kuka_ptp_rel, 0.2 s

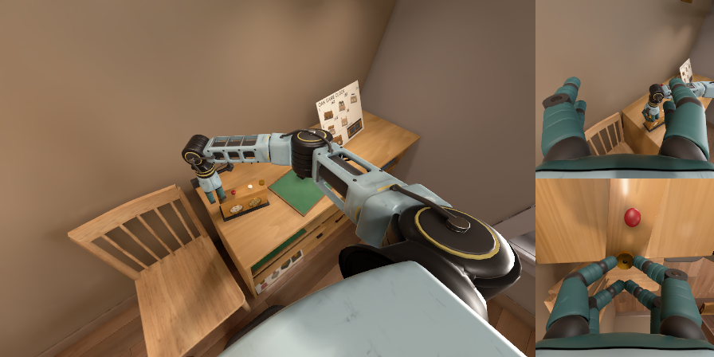R joints 76 21 -89 69 -101 82 49, 548 -94 132, 0 0 -100, -100 -1 0, 18, tips 19 -17 131, 19 17 131, -19 6 128, -19 -7 128. L joints 25 55 20 141 -98 66 -75, 436 199 561, 79 -60 -14, -61 -79 -1, 112, tips 19 66 131, 19 -66 131, -19 -66 131, -19 66 131. Torso joints 775. Base. Head -33 48. Camera 120 -41 672, 55 -37 -75, -55 -83 0

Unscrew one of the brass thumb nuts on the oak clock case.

R: PTP_REL {A1 0.51, A2 1.83, A3 -1.14, A4 3.32, A5 0.24, A6 -0.53, A7 -22.01}
R: GRIP(3.3)
